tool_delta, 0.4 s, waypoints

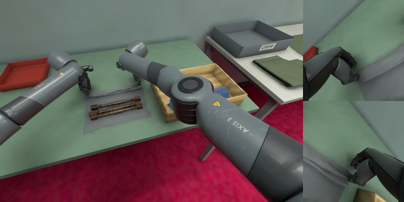R -73 508 599, 15 98 -14, -27 18 95, 28, tips 17 24 123, 26 69 125, 6 69 125, -15 69 121. L -331 509 524, 6 98 -17, 27 -18 -94, 29, tips 17 -24 124, 26 -69 125, 6 -69 124, -15 -69 121. Base. Head 0 49. Camera 535, 0 75 66, 100 0 0

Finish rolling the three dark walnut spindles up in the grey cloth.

R507492489500505500518t500491500i501509500m500509499r499509500 L507508488500500500518t500509500i501491500m500491500r499491500 B500500500 E500500
